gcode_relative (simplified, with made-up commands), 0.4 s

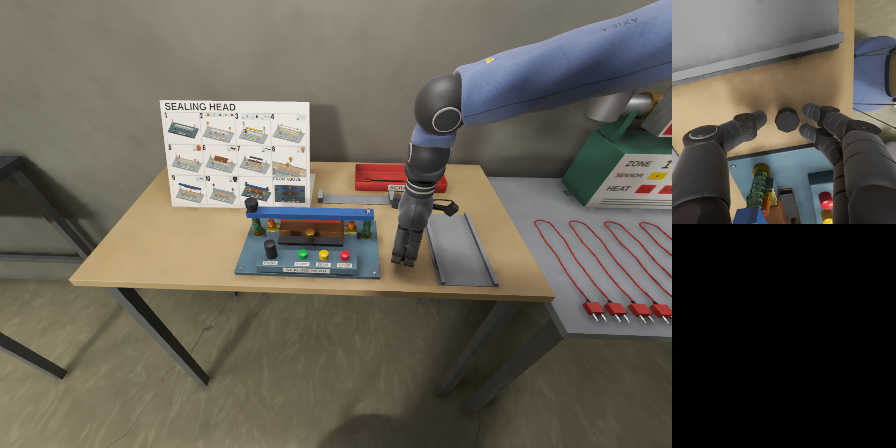R 604 -214 33, 0 0 -100, -93 37 0, 44, tips 0 -34 177, 15 32 178, -15 33 178. Base. Head -4 43. Camera 138 -12 573, 72 -5 -69, -7 -100 0

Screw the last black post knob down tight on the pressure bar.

G91 G1 X0.2 Y-0.3 Z-4.6 A0.0 B0.0 C0.0 S44.6
